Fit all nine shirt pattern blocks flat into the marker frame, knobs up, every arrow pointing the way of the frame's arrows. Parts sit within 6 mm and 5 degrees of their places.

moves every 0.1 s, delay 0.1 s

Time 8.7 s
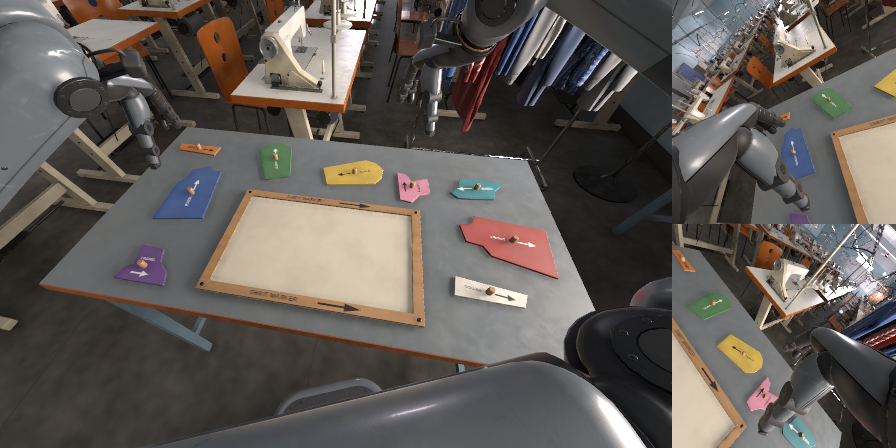C552 R537562366500600499481501598096t517487622i529606624m506607625r482607621e611536291 L422565349500600500519500402096t517513622i529394623m506393625r482393621e379563263 E489552

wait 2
Lr501511502
Lr504542495
Lr505563468
Lr503550450
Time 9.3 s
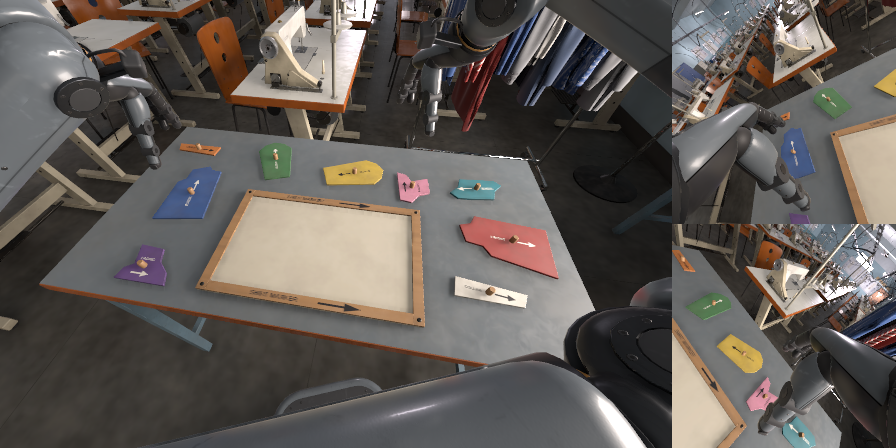C552 R537562366500600499481501598096t517487622i529606624m506607625r482607621e611536291 L422565349500600500519500402096t517513622i529394623m506393625r484411623e379563263 E489552

Lr501522458
hold
Lr500501493
Lr500500495
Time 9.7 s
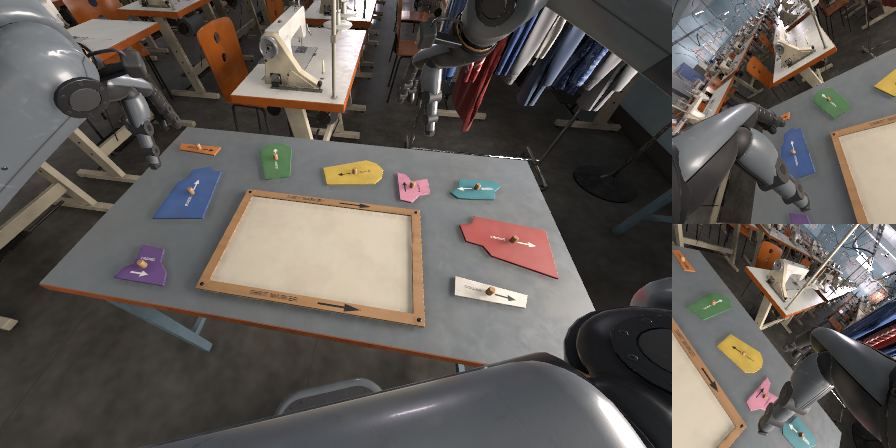C552 R537562367500600499481501598096t517487622i529606624m506607625r482607621e611536291 L422565349500600500519500402096t517513622i529394623m506393625r487460572e379563263 E489552

Lr500499496
Rr501490501
Rr504458495
Rr505437468
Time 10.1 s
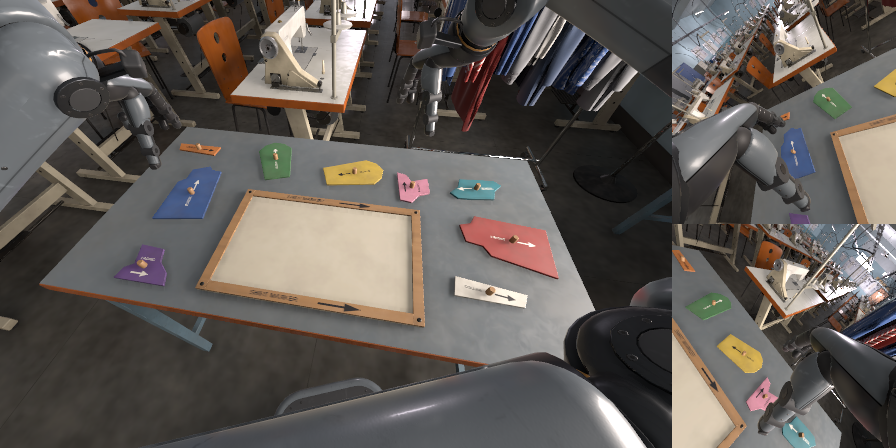C552 R537562367500600499481501598096t517487622i529606624m506607625r483599622e611536291 L422565349500600500519500402096t517513622i529394623m506393625r487460567e379563263 E489552

Rr503450449
Rr501478455
hold
Rr500500492
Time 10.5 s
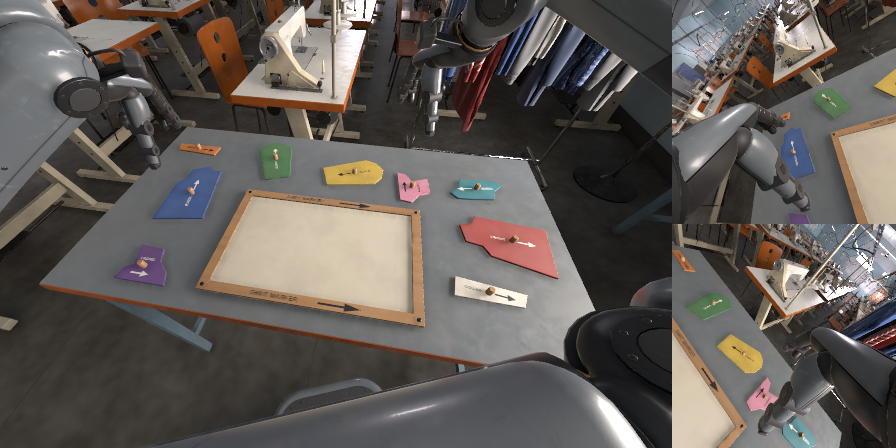C552 R537562367500600499481501598096t517487622i529606624m506607625r487540571e611536291 L422565349500600500519500402096t517513622i529394623m506393625r487460567e379563263 E489552

Lm500501500
R500499500t500506502i499494501m500494500 L500499500t500494502i499506501m500506500
R500498500t500511502i499489501m500488500 L500498500t500489502i499511501m500512500
R500497500t500512501i499489500m500488500 L500497500t500488501i499511500m500512500
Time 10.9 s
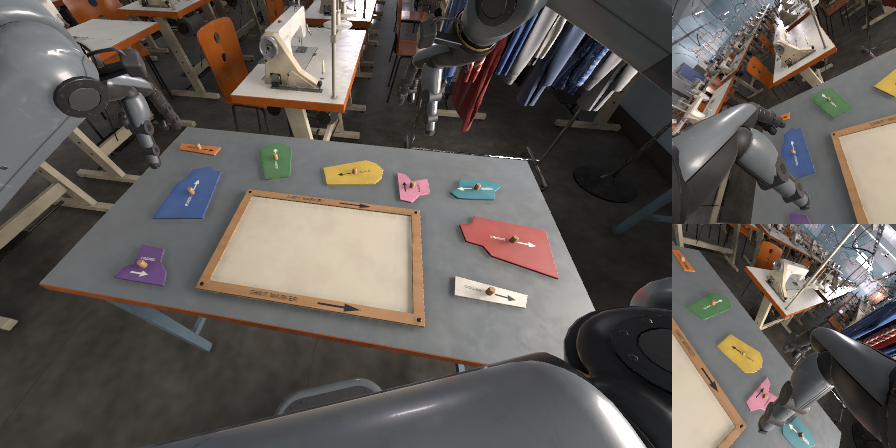C552 R537562367500600499481501598096t517488622i529604624m506605625r487540567e611536291 L422565349500600500519500402096t517512622i529396624m506395625r487460567e379563263 E489552

Rt500512500i499488500m500488500 Lt500488500i499512500m500512500
Rt500510500i499488500m500488500 Lt500490500i499512500m500512500
Rt500511500i499487500m500488500 Lt500488500i499513500m500512500
Rt500513500i499488500m500488500 Lt500487500i499512500m500512500
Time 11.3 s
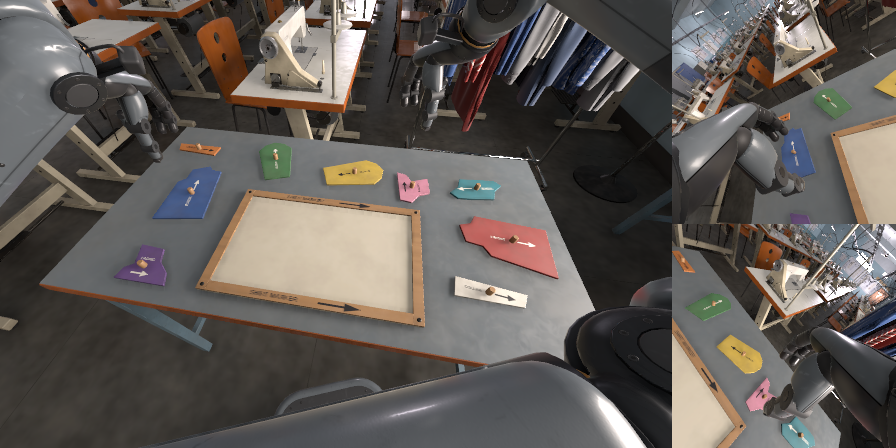C552 R537561367500600499481501598064t517505624i527585625m506587625r487540567e611536291 L422564349500600500519500402064t517495624i527415625m506413625r487460567e379563263 E489552

Rt500511500i499488500m500488500 Lt500489500i499512500m500512500 B500500501
Rt500510500i499488500m500488500 Lt500490500i499512500m500512500 B500500507
Rt500509500i499489500m500488500 Lt500491500i499511500m500512500 B500500520
R499500500t500510500i500495500m500495500 L499500499t500490500i500505500m500505500 B500500536
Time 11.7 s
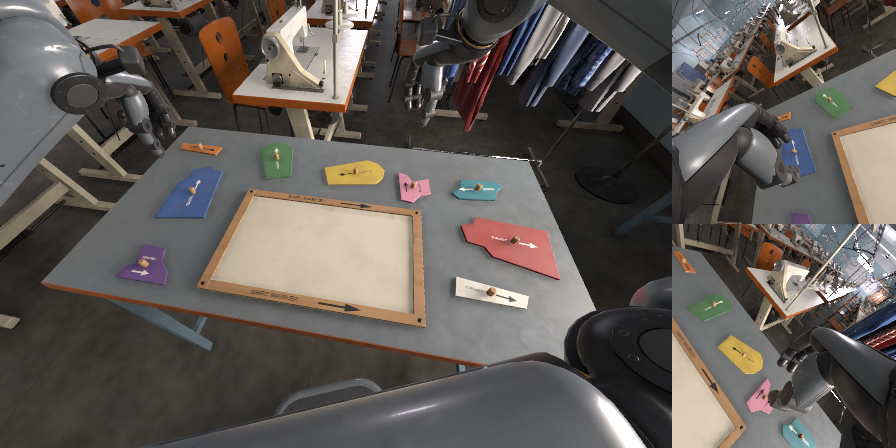C552 R537561367500600499481501598035t517519624i526570625m506572625r487540567e611536290 L422564349500600500519500402035t517481624i526430625m506429625r487460567e379563264 E489552

R497500500t500509500i500497500m500495500 Lt500495500m500502500 B500500550
Rt500508498i500494499m500495498r500500499 L497501499t500492498i500506499m500505498r500500499 B500500560
Rt500501500i500498500m500498500r500501500 Lt500499500i500502500m500503500r500500499 B500500567
Rt500504499i500498500m500498500 L499500499t500496499i500502500m500502500 B500500571
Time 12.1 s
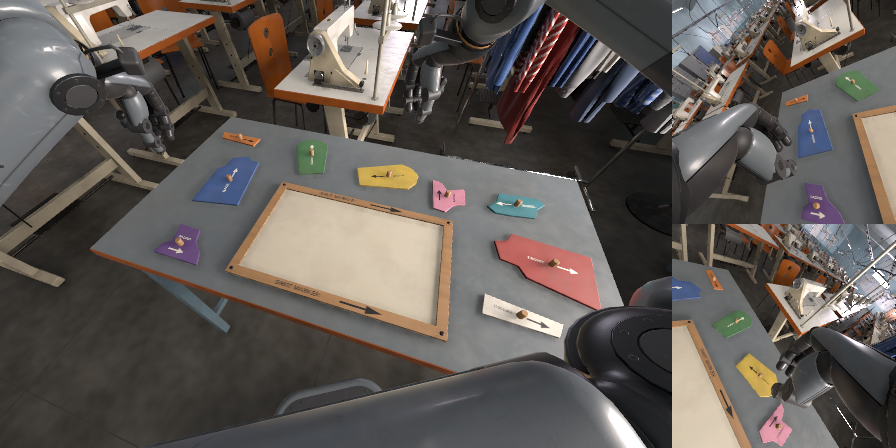C552 R537561367500600499481501598017t517530623i525563624m506564624r487540566e612536288 L422565349500600500519500402019t517471623i525436624m506435624r487460566e380563266 E489552

R500499499t501512497i500495499m500495499r500500498 L500499499t501486496i500505498m500506498r500500498 B500500572
Rt500499500i500502500m500501500r500500501 Lt500499500i500501500m500501500r500500501 B500500571
R499500500t500496501m500502500r500500501 Li500497501m500498501 B500500567
Rm500503501 Lt499507502 B500500560
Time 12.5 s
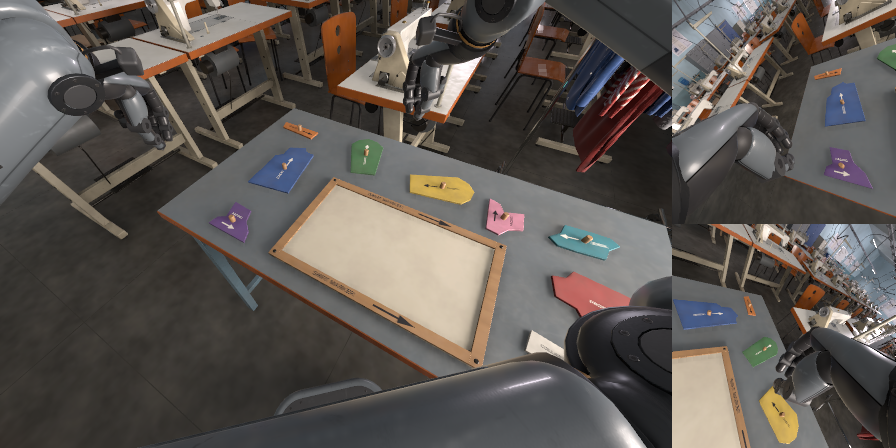C552 R537561367500600499481501598013t517534622i525562624m506563624r487540566e612536289 L421564349500600500519500402011t517466622i525439624m506438624r487460566e380563266 E489552

B500500549
R502500499 B500500537
L502499500 B500500523
B501500509
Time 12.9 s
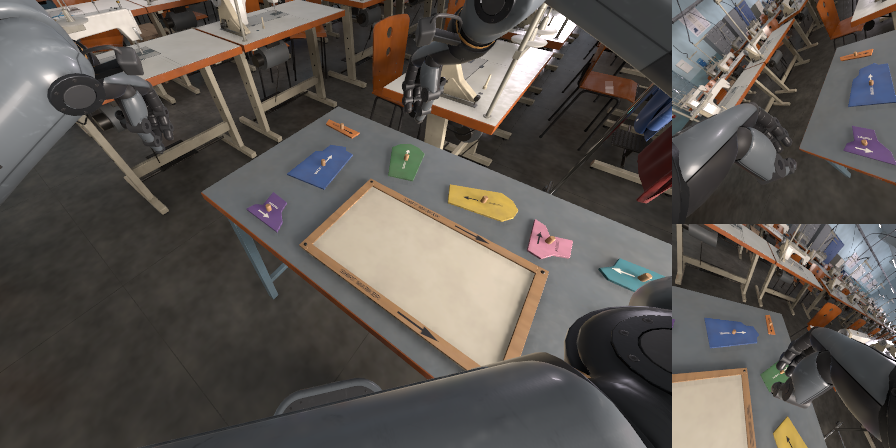C552 R537561367501600499481501598019t517530623i525565625m506565625r487541567e611536291 L422564349500600500518500402019t517470623i525435625m506435625r487460567e379563264 E489552

R502500500 L502500501 B509500500
B522500498
B537500499
B548500500
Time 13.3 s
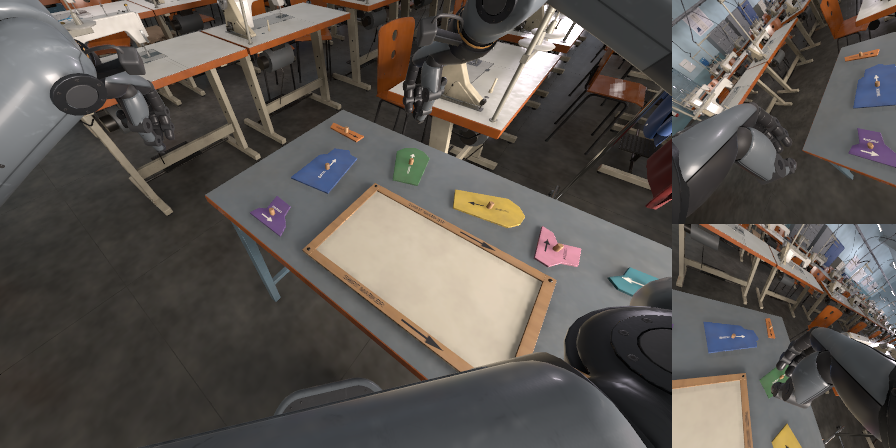C552 R537560367500600500481500598019t517529623i525565625m506565625r487541567e610536293 L422564350500600500519501402019t517471623i525435625m506435625r487460567e378563265 E489552

B553500501
B553500501
B548500501
R501498497 B537500500
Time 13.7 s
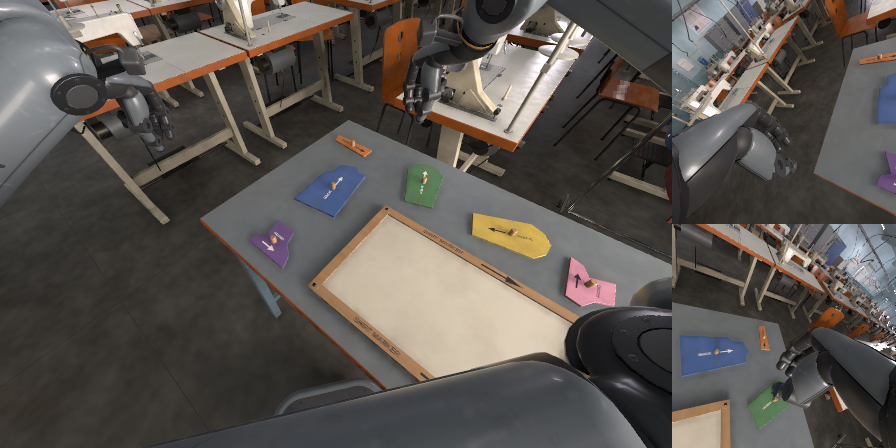C552 R537561366500600499481501598019t517530623i525565625m506565625r487541567e611536288 L422565349500600499519499402019t517471623i525435625m506435625r487460567e380563260 E489552

B523500500
B509500499
B501500493
B499500483
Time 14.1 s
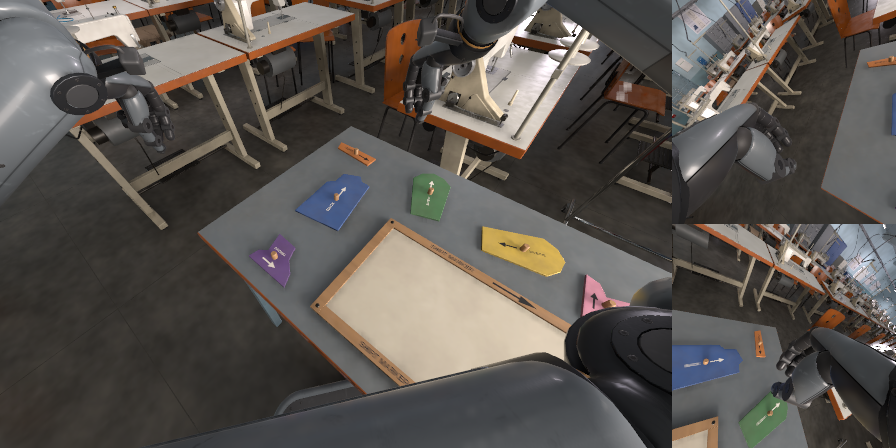C552 R537561366501600499481501598019t517530623i525565625m506565625r487541567e611536291 L422565349500600499519499402019t517471623i525435625m506435625r487460567e379563262 E489552

B499500471
R502502502 L502501503 B500500461
B500500452
R502499500 B500500444
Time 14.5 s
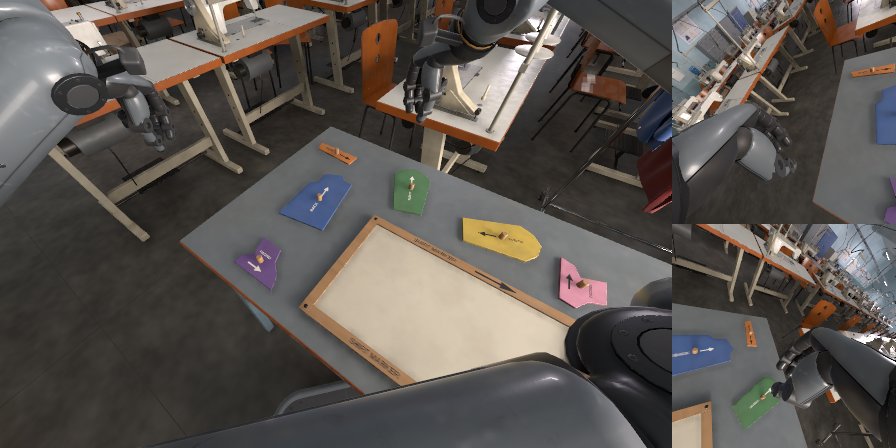C552 R537561366501600499481501598019t517530623i525565625m506565625r487541567e610536293 L422565349500600500519500402019t517471623i525435625m506435625r487460567e378563260 E489552

L501499499 B500500437
R501499499 B500500431
B500500427
L501500500 B500500423
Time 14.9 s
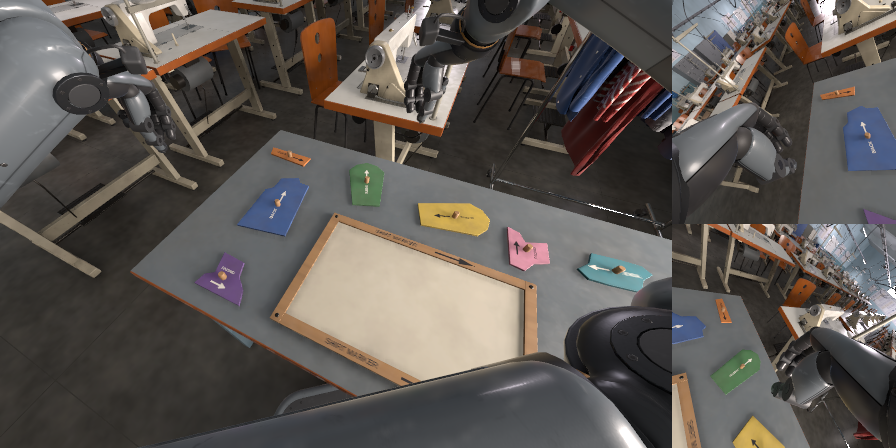C552 R538561366501600499481501598019t517530623i525565625m506565625r487541567e609536294 L422564350500600500519500402019t517471623i525435625m506435625r487460567e378563260 E489552

B500500421
B500500420
B500500421
R500500499 B500500424
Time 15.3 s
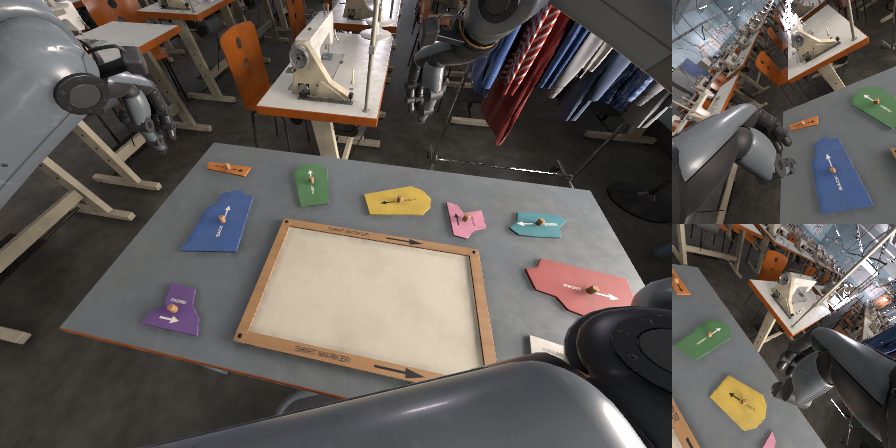C552 R538561366500600499481501598019t517530623i525565625m506565625r487541567e609536294 L422564350500600500519500402019t517471623i525435625m506435625r487460567e378563260 E489552

B500500428
B500500433
B500500439
B500500447
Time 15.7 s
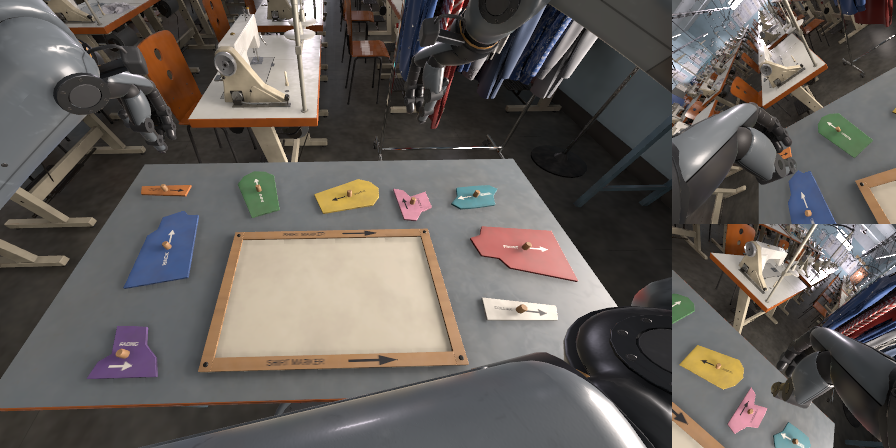C552 R538561366500600499481501598019t517530623i525565625m506565625r487541567e609536293 L422564350500600500519500402019t517471623i525435625m506435625r487460567e378563260 E489552

R499499500 B500500456
B500500465
R498500500 L498500499 B500500475
B500500486
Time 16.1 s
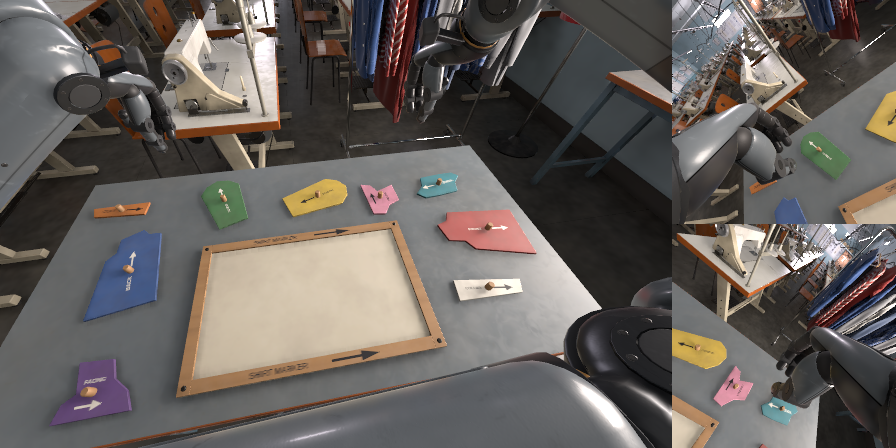C552 R537561366500600499481501598019t517530623i525565625m506565625r487541567e610536292 L422564350500600500519500402019t517471623i525435625m506435625r487460567e379563262 E489552

R498500500 L498500499
hold
hold
hold
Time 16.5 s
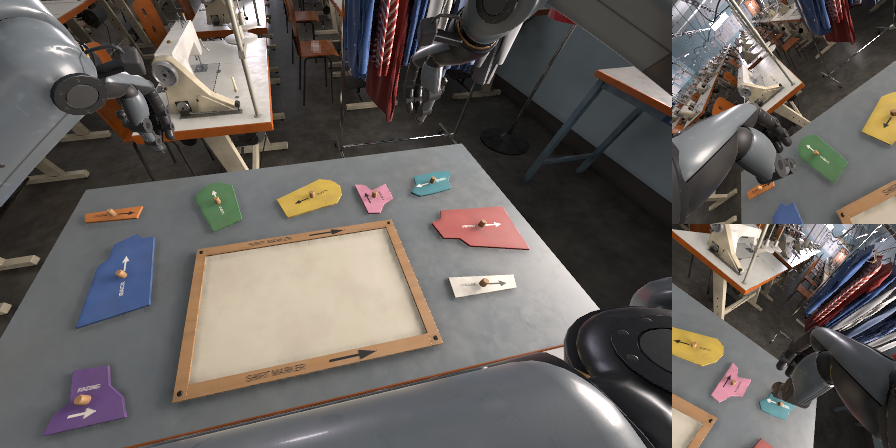C552 R537561366500600499481501598019t517530623i525565625m506565625r487541567e611536291 L422564349500600500519500402019t517471623i525435625m506435625r487460567e379563263 E489552

hold
hold
R500497500 L500498500
R500492500e500492500 L500492500e500492500
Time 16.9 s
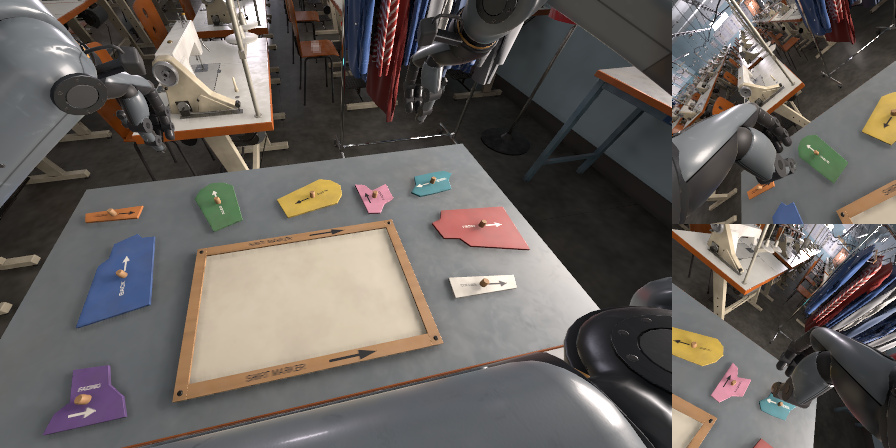C552 R537561367500600499481501598019t517530623i525565625m506565625r487541567e611536291 L422564349500600500519500402019t517471623i525435625m506435625r487460567e379563263 E489552

R500486500e500484500 L500485500e500485499
R500480499e500479500 L500479499e500479499
R500475499e500477500 L500476499e500477500
R500471500e499476501 L500471500e500474502
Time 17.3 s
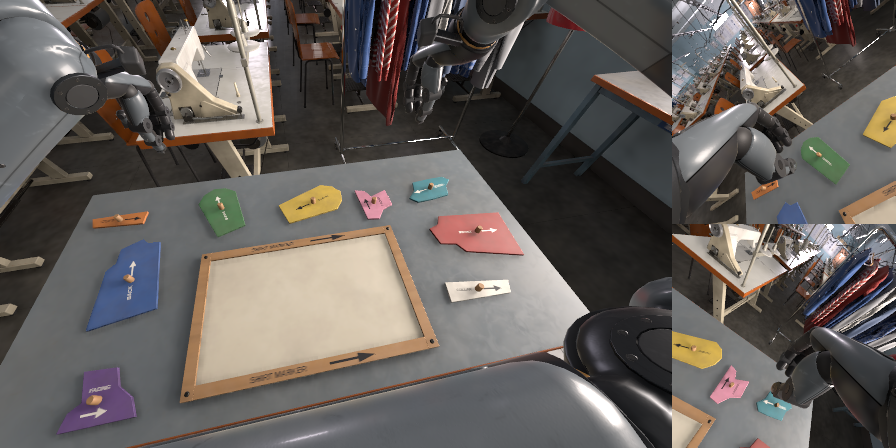C552 R537561366500600499481501598019t517530623i525565625m506565625r487541567e611538291 L422564349500600500518500402019t517471623i525435625m506435625r487460567e379564263 E489552

R500474500e499478501 L500474500e500476502
R500481500e500481500 L500480500e500481500
R500481500e500480500 L500480500e500481500
R500479500e500479500 L500479500e500480500
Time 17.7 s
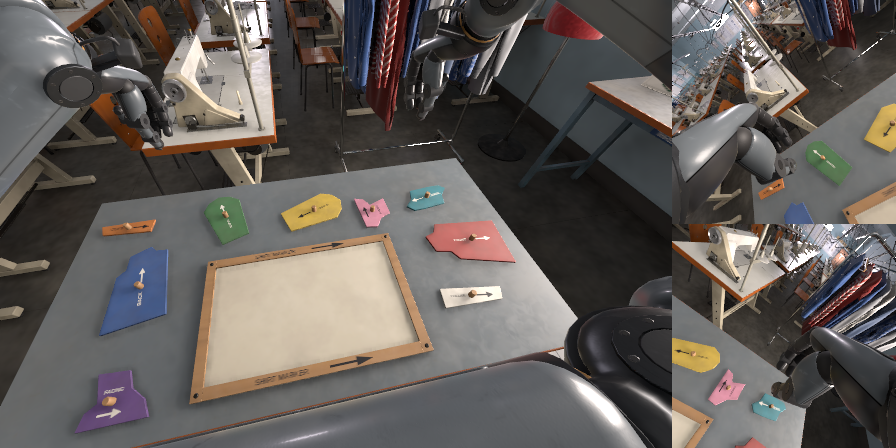C552 R537559367500600499481501598019t517530623i525565625m506565625r487541567e610537291 L422563349500600500519500402019t517471623i525435625m506435625r487460567e379563264 E489552

R500479500e500479500 L500480500e500480500
R500480499e500480500 L500480499e500480500
R500480500e500480500 L500480500e500480500
R500481500e500480500 L500481500e500480499
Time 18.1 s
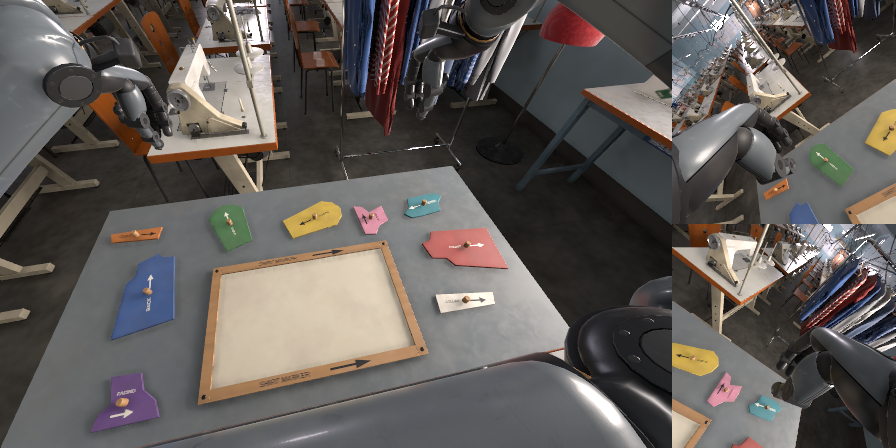C552 R537559366500600499481501598019t517530623i525565625m506565625r487541567e610537291 L422562349500600500519500402019t517471623i525435625m506435625r487460567e379563264 E489552

R500481500e500479500 L500481500e500480499
R500484500e501479499 L500484500e499481498
R500490499e501486499 L500490500e499487498
Re501495499
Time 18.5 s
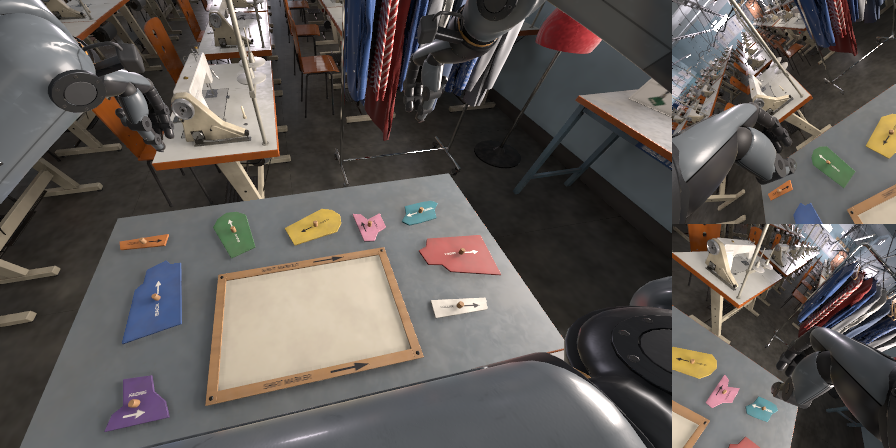C552 R537560367500600499481501598019t517530623i525565625m506565625r487541567e611536291 L422564349500600500518500402019t517471623i525435625m506435625r487460567e379563263 E489552

hold
hold
L500499500
R500499500
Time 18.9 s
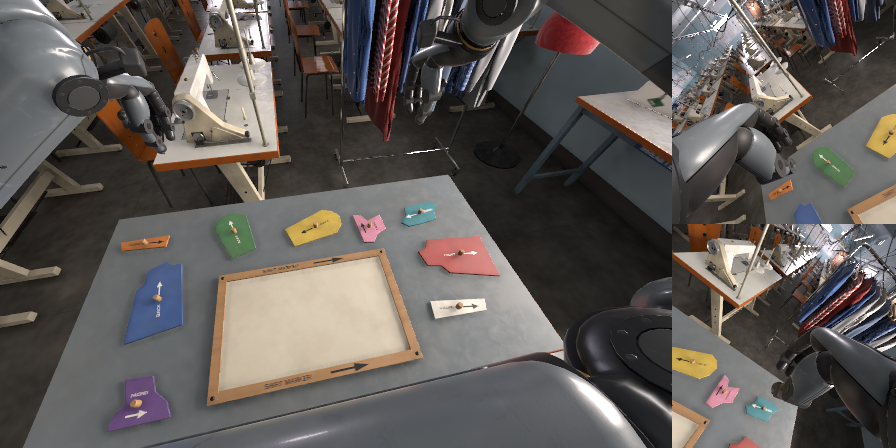C552 R537561366500600499481501598019t517530623i525565625m506565625r487541567e611536291 L422565349500600500519500402019t517471623i525435625m506435625r487460567e379563263 E489552

E503501
E518506
E537512
E546515
E536512
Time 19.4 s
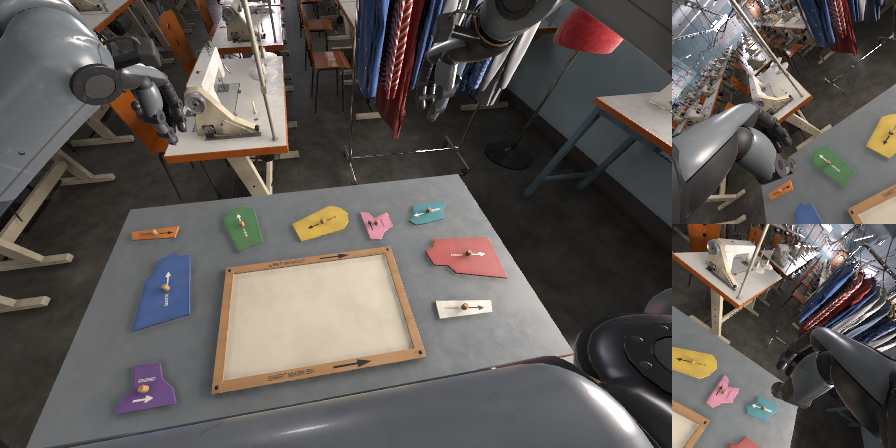C553 R545561364500600499487501599019t517530623i525565625m506565625r487541567e614536284 L429564354500600500512500401019t517471623i525435625m506435625r487460567e381562271 E493554

hold
hold
hold
hold
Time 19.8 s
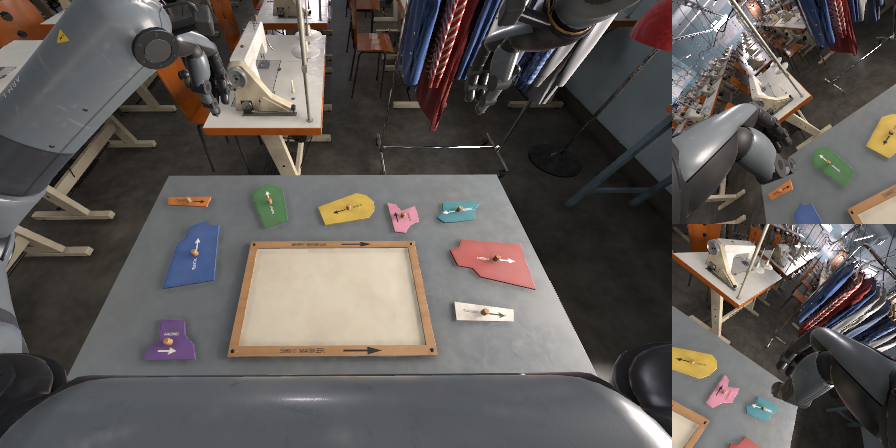C555 R561560358500600499500501600019t517530623i525565625m506565625r487541567e620535270 L445563363500600500500500400019t517471623i525435625m506435625r487460567e387562285 E500556

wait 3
R499500500500500501500
R496501499499500503500
R491503497498500506500
R486505496497500509500
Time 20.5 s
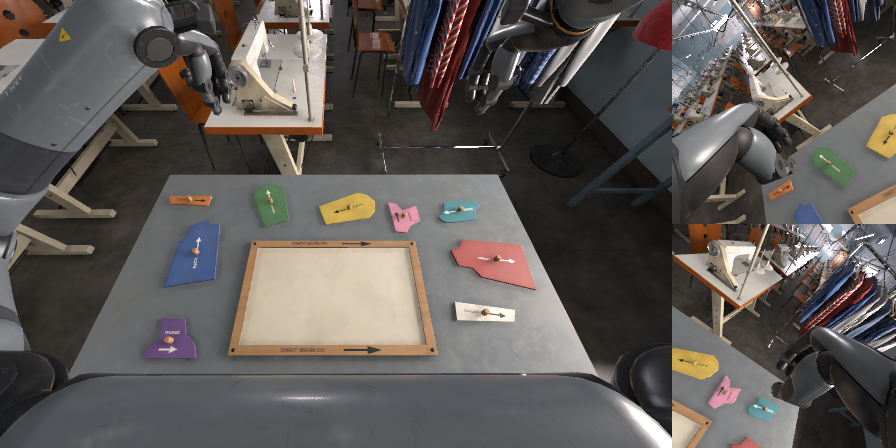C556 R561560358498600498500502600019t517530623i525565625m506565625r487541567e620536270 L445563363500600500500500400019t517471623i525435625m506435625r487460567e387562286 E500556

R481507494496500513500
R477507493494500516500
R473505492493501519500e501507500
R471503491491502523500e501507499
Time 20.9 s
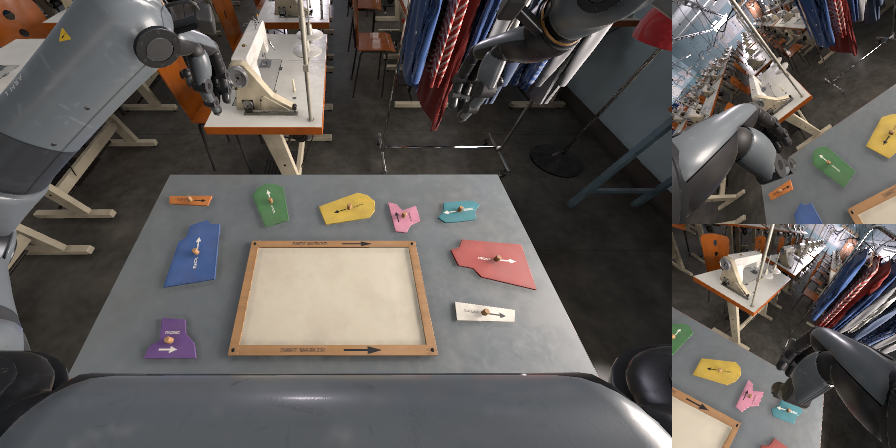C556 R552563355480598492499508600019t517529623i525565625m506565625r487541567e620538271 L445563363500600500500500400019t517471623i525435625m506435625r487460567e387562286 E500556

R469501489489503526500e501510499
R468497490487505529500e501510499
R469492492485507532500e502511497
R472487494482509535500e502515497
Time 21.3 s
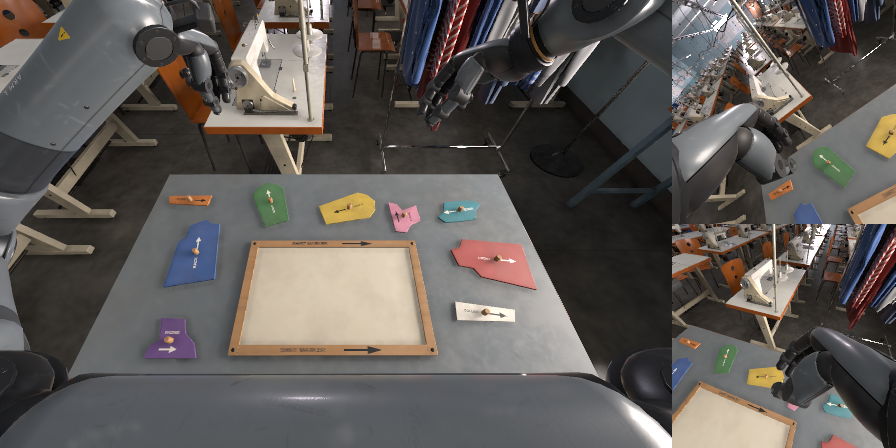C556 R537562350445581479498524597019t517529623i525565625m506565625r487541567e620542270 L445563363500600500500500400019t517471623i525435625m506435625r487460567e387562286 E500556

R477483498479511537500e502517498
R484479504477513538500e502516495
R492477510474515540500e502520493
R502477518471517541500e501521494
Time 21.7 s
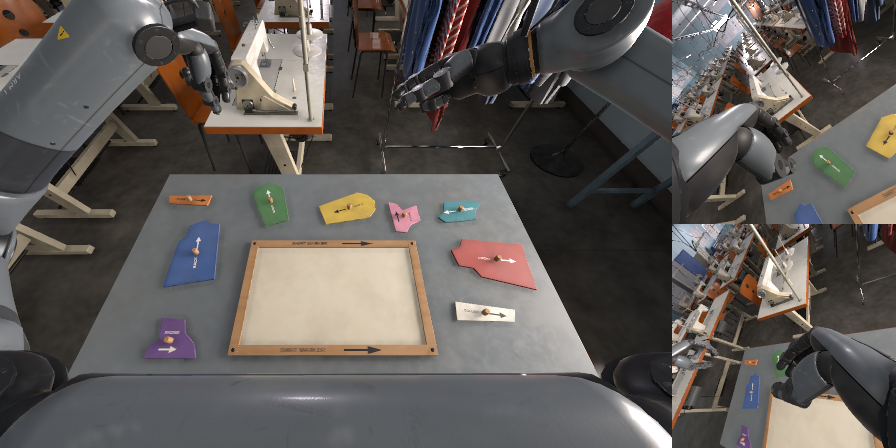C556 R525553349409532474493550586019t517529623i525565625m506565625r487541567e621548269 L445563363500600500500500400019t517471623i525435625m506435625r487460567e387562286 E500556

R514481526467519541500e501518493
R526489534464521542500e501520491
R537500540462523543500e501521488
R547514542459523543500e501521486
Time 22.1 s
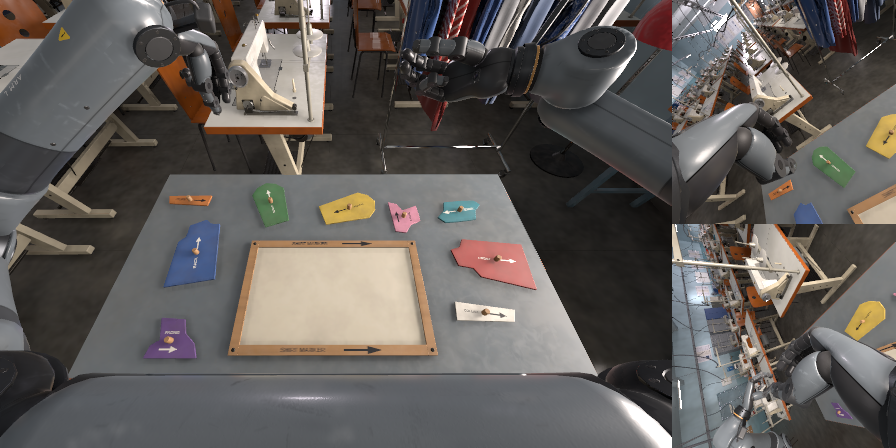C556 R530542361406465504474577558019t517529623i525565625m506565625r487541567e622557266 L445563363500600500500500400019t517471623i525435625m506435625r487460567e387562286 E500556

R556531542457524542500e501520485
R562548539455525542500e500521484
R566565532454525542500e500519483
R565581521453526542500e500516482
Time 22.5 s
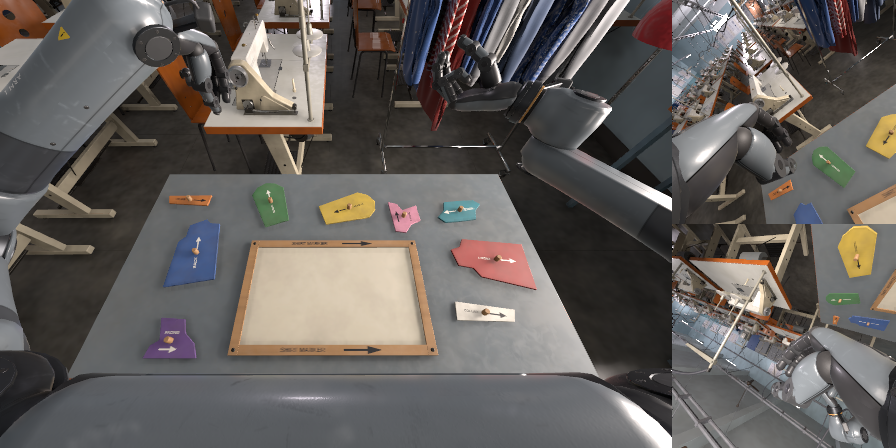C556 R556554382452441565437575522019t517529623i525565625m506565625r487541567e622565260 L445563363500600500500500400019t517471623i525435625m506435625r487460567e387562286 E500556

R561594508452526542500e499516481
R555601493452526542500e499514481
R548604479452527541500
R540601467454527537500
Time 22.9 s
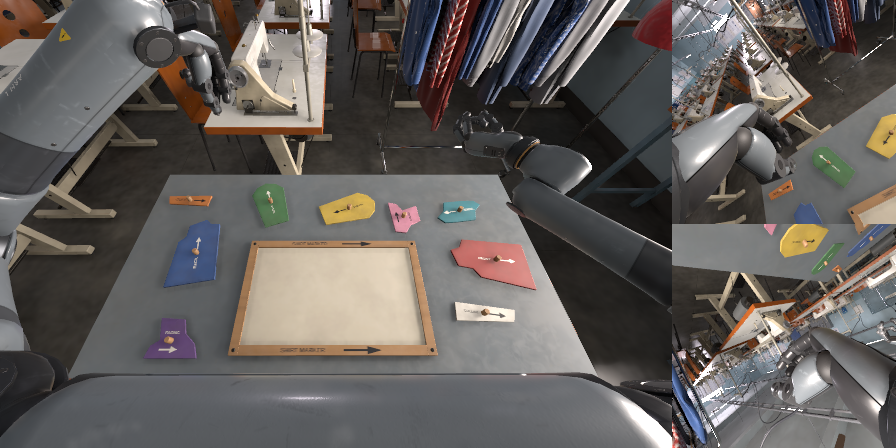C556 R581589388504483598409539511019t517529623i525565625m506565625r487541567e622572252 L445563363500600500500500400019t517471623i525435625m506435625r487460567e387562286 E500556

R536591458457527532500e499509483
R535575454460525526500e499508484
R534557455464521519500e499506488
R531539459469515513500e499504491
